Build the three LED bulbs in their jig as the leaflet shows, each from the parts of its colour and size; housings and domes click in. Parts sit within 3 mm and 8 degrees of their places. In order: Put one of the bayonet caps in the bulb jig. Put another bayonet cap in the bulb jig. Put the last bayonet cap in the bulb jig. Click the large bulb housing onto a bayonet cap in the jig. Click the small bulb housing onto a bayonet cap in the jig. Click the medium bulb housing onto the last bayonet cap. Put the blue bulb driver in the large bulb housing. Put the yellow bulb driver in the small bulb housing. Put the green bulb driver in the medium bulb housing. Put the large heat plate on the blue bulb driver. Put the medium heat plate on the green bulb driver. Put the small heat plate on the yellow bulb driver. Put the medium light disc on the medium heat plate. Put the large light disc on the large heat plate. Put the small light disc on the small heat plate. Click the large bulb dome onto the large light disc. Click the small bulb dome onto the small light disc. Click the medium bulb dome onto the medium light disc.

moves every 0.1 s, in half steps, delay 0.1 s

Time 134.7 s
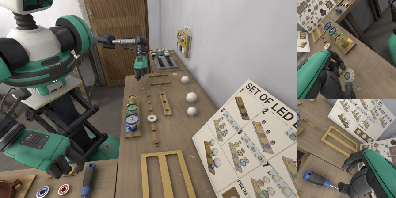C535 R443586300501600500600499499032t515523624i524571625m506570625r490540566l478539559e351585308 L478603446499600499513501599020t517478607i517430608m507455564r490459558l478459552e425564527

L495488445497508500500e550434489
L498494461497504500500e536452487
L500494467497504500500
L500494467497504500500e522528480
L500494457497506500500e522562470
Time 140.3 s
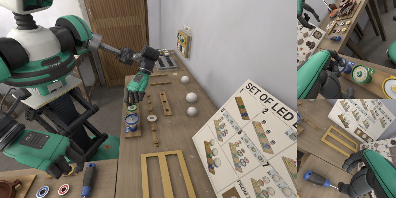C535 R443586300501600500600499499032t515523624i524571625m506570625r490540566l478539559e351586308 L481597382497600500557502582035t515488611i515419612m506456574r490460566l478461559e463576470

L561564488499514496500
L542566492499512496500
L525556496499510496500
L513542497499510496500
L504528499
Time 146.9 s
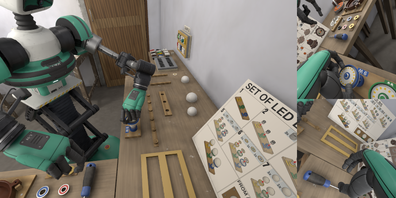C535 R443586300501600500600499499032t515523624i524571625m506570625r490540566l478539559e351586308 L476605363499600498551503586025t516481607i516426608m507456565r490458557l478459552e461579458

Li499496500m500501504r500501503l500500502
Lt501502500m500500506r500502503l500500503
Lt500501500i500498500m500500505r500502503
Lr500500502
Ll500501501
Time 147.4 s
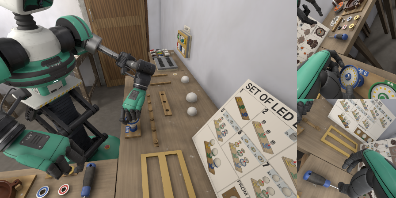C535 R443586300501600500600499499032t515523624i524571625m506570625r490540566l478539559e351586308 L476605363499600498551503586030t516484607i516422608m507457569r490460560l478459555e461579458

Lr500499501
Lr500500501
Ll501501501
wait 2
L500488500
L501480502500498500500
L509480505503494500500m500500502r500500501l500500501
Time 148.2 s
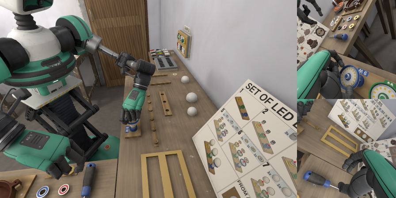C535 R443586300501600500600499499032t515523624i524571625m506570625r490540566l478539559e351586308 L476605363499600498551502586030t515484607i516421608m507456570r490460563l479461557e461579457

L517486512507486502500m500500503r500500502l500500502
L526484520511478504500
L534482527513472507500m500500502r500500502
L536482530515470506500l500500501
L537482532515468506500
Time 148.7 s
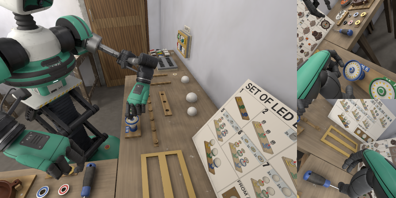C535 R443586300501600500600499499032t515523624i524571625m506570625r490540566l478539559e351586308 L481600367496600504538498592030t515484607i516421608m507456573r490460565l479461559e463576459

L537480532514468505500r500500501
L536482533514468505500
L534482534514468505500
L533482533514468505500
L534482534512468506500
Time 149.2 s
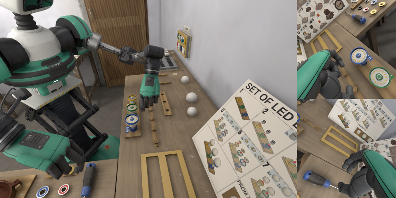C535 R443586300501600500600499499032t515523624i524571625m506570625r490540566l478539559e351586308 L490596376488598515510487599030t515484607i516421608m507456574r490460566l478461559e465572463

L534484534512468506500
L533486535514468505500
L531486537514468505500
L531488537512466503500e508480519
L531488537512466503500
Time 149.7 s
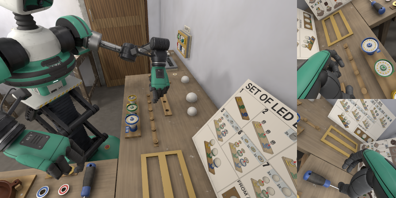C535 R443586300501600500600499499032t515523624i524571625m506570625r490540566l478539559e351586308 L499592385478595521482475595030t515484607i516421608m507456574r490460566l478461559e467568466

L530488538511468504500
L530490538510468503500
L531490539510466503500
L529492541511466501500
L529494541511466501500
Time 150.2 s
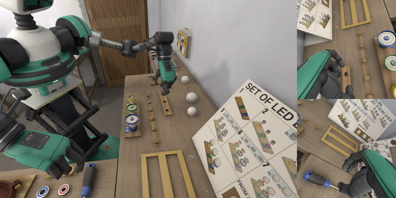C535 R443586300501600500600499499032t515523624i524571625m506570625r490540566l478539559e351586308 L506589395468592521455466583030t515484607i516421608m507456574r490460566l478461559e468564471

L526496540510468503500
L526496540510468503500
L526498543511466501500
L526500543510466500500
L526500543510466500500
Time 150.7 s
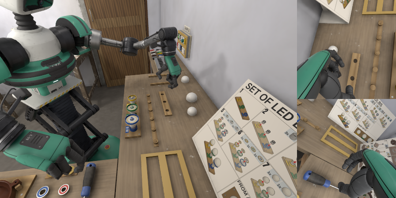C535 R443586300501600500600499499032t515523624i524571625m506570625r490540566l478539559e351586308 L513588405460590519434458562030t515484607i516421608m507456574r490460566l478461559e468562475

L524502544508466501500
L524504544510466500500
L523506546509466498500
L523506546509466498500
L521506547509466498500
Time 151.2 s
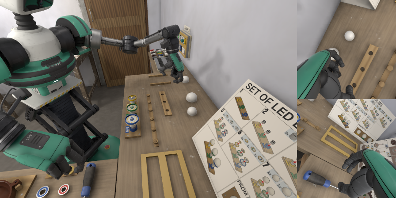C535 R443586300501600500600499499032t515523624i524571625m506570625r490540566l478539559e351586308 L519588416456589513419454537030t515484607i516421608m507456574r490460566l478461559e468561479

L521508547509466498500
L521510547509466498500
L523512548509466498500
L520512548508468497500
L519514551509468495500
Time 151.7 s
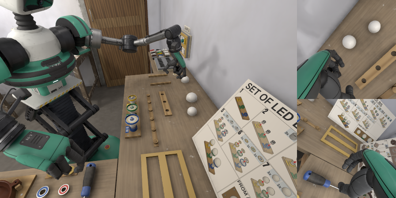C535 R443586300501600500600499499032t515523624i524571625m506570625r490540566l478539559e351586308 L526591429454589504411454504030t515484607i516421608m507456574r490460566l478461559e466561484

L519514551509466495500e493494521
L517516550509466495500
L517516550508466494500
L515520552508466494500
L516520553508466494500
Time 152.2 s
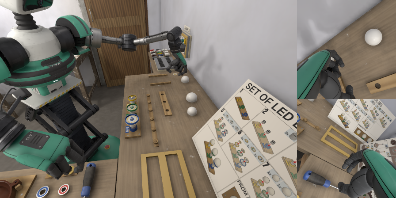C535 R443586300501600500600499499032t515523624i524571625m506570625r490540566l478539559e351586308 L531596442457590497413458474030t515484607i516421608m507456574r490460566l478461559e465560489

L515520552509468493500
L513520553509468493500
L512520554509466493500
L513522556509466493500
L512522554508468491500
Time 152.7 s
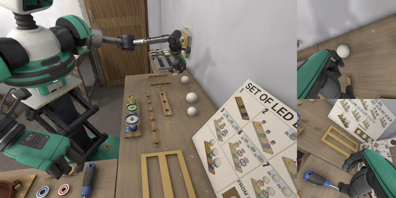C535 R443586300501600500600499499032t515523624i524571625m506570625r490540566l478539559e351586308 L535600454464593492422465448030t515484607i516421608m507456574r490460566l478461559e463561493

L510522555508468491500
L509524557508466491500
L509524557510466490500
L507524555510468490500
L506522556510468490500
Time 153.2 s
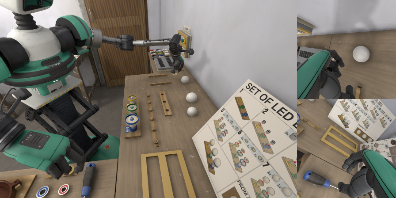C535 R443586300501600500600499499032t515523624i524571625m506570625r490540566l478539559e351586308 L539608470475596489442477422030t515484607i516421608m507456574r490460566l478461559e460562496

L504522558511468489500e493498513
L504524558510470487500
L504522558510470487500
L502522557510468487500
L500522556510468487500
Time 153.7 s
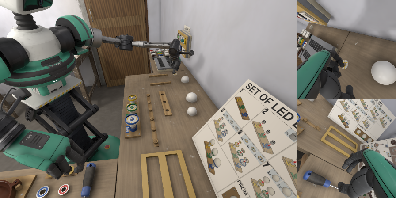C535 R443586300501600500600499499032t515523624i524571625m506570625r490540566l478539559e351586308 L541614485488599493464489407030t515484607i516421608m507456574r490460566l478461559e458563499

L499520557510470487500
L499518554510472487500
L500510536508482491500
L500504513
hold
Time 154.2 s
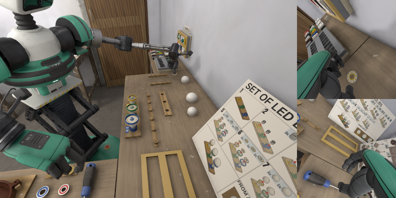C535 R443586300501600500600499499032t515523624i524571625m506570625r490540566l478539559e351586308 L542619499500600499488499401030t515484607i516421608m507456574r490460566l478461559e457564501

L499500498500500500500
Lt501498499i500503500
L500504500t500499500i500502499
L500508500t500497500i500504499m500500498r500500497l501500498
L499512498t500498499i500501500m500500501r499500500l501500500
